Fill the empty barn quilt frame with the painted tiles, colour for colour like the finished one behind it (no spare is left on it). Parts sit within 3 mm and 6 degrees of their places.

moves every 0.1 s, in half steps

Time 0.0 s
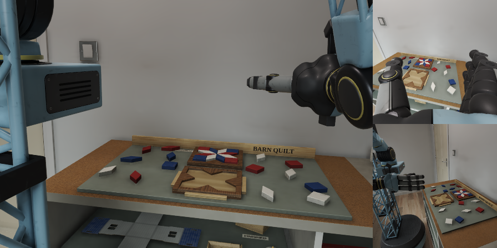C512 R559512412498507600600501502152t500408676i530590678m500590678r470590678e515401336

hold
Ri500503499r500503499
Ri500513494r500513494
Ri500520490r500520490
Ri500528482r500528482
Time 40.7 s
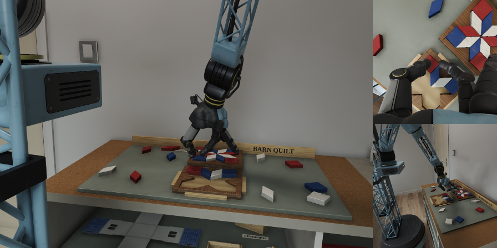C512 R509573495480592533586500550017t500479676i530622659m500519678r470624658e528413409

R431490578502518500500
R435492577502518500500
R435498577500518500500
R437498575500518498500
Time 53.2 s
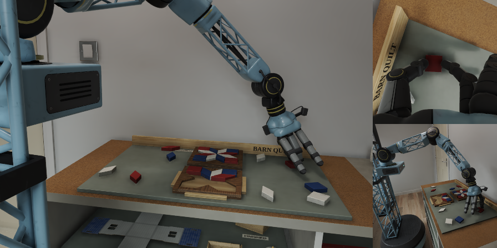C512 R596584516542590506514500401030t500472676i530623658m500525678r470625657e482448485

hold
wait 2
Rt500504500m500496500
Rt500505500m500495500
Rt500505500m500495500
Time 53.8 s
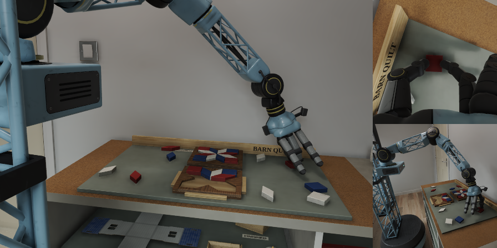C512 R596584516543590506514500401024t500475676i530623658m500522678r470625657e482449485

Rt500505500m500495500
Rt500505500m500499500
Rt500505500
Rt500501500m500496499
Rt500502499i500499501m500494498r500497502
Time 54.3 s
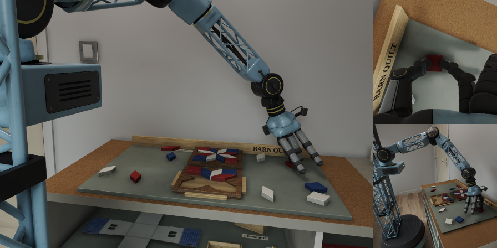C512 R596584516543590506514500401021t500478676i530623658m500522679r470625657e482448485

Ri500497502r500496504
Ri500497503r500495504
Ri500497502r500493505
Ri500495504
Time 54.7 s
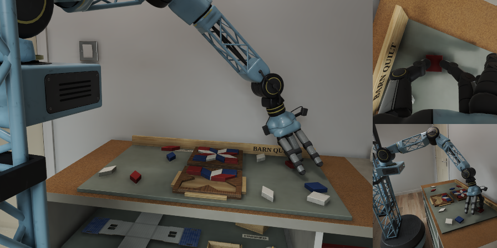C512 R596584516543590506514500401021t500478676i530619662m500522679r470617663e482448485

Rr500494504
R498488498500498500500i500495504
R493466493500496500500
R479450480500490500500
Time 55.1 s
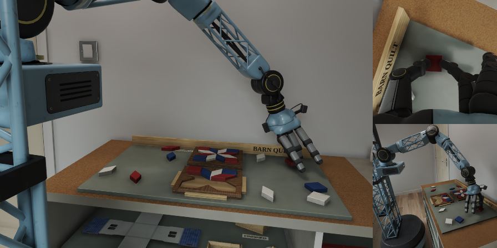C512 R595580515543590507516500401021t500478676i530614666m500522679r470613665e482445484

R458452461500482500500e504406464
R444464446500478500500e522390441
R439476441500476500500e539390421
R438482443500474502500
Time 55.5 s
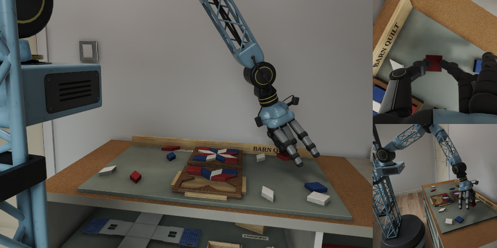C512 R584574505542590514532500405021t500478676i530614666m500522679r470613665e486424473

R438486445500474502500
R442488448500474502500
R443492450500476502500
R442494448500474502500e557452398
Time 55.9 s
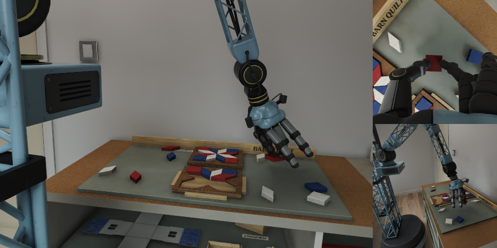C512 R571571494539590520548499412021t500478676i530614666m500522679r470613665e498409452

R434494443500472502500e551458399
R429494436502470502500e547462400
R424496433501470504500e545468398
R422498431501468504500e543474396
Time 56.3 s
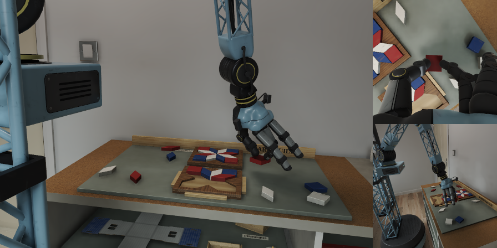C512 R556570482533590528566499425021t500478676i530614666m500522679r470613665e507400433

R420502428500466502500e541482397
R421502426500464502500e538488401
R419508426500466502500e537494407
R422512429502468502500e536502417
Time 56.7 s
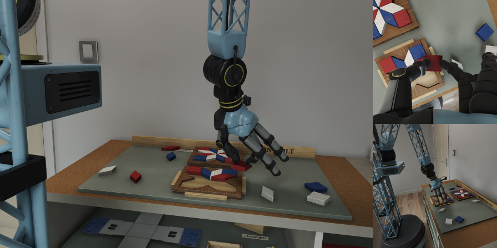C512 R540571467526590535582499443021t500478676i530614666m500522679r470613665e514397414

R431520438502470502500
R445526451500476502500
R466532470500486502500
R484530485500494502500
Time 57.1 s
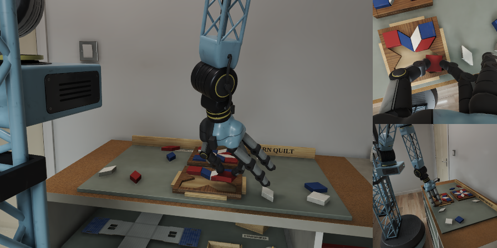C512 R530576459520590539590499455021t500478676i530614666m500522679r470613665e520400405

R497518495500498502500
hold
hold
hold
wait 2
